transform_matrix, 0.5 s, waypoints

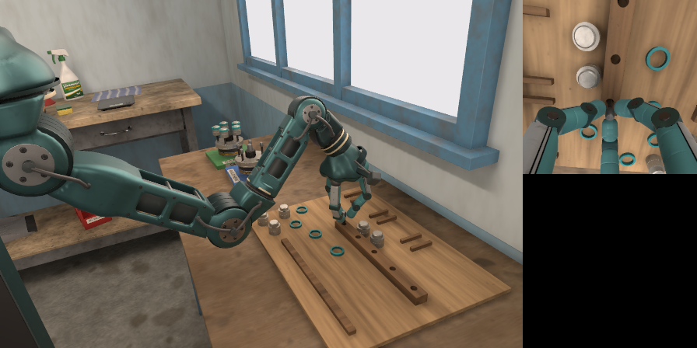R 607 51 57, 0 0 -100, -94 33 0, 13, tips 0 -14 152, 13 7 153, -13 7 153. Base. Camera 286 -580 498, 20 88 -43, 96 -27 -10
matrix: -0.329 -0.944 -0.004 0.607 -0.944 0.329 0.002 0.051 -0.001 0.004 -1.000 0.057; gripper: 0.013; thumb: 0.000 -0.014 0.152; index: 0.013 0.007 0.153; middle: -0.013 0.007 0.153
base: 0.000 0.000 0.000

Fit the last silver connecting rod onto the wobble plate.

gripper: 0.000; thumb: 0.000 -0.006 0.150; index: 0.003 0.002 0.148; middle: -0.001 0.001 0.148
